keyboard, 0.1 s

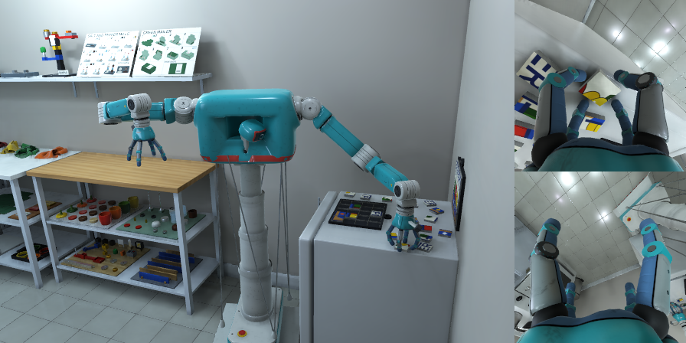R -450 422 1507, 0 100 0, 99 0 -14, 126, tips 0 -73 123, 72 0 123, 0 72 123, -72 0 123. L 503 740 1321, 0 100 -1, -55 -1 -83, 56, tips 0 34 124, 35 0 123, 0 -35 123, -34 0 123. Base. Camera 756, -1 31 95, 100 4 0

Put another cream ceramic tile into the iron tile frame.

L> f1
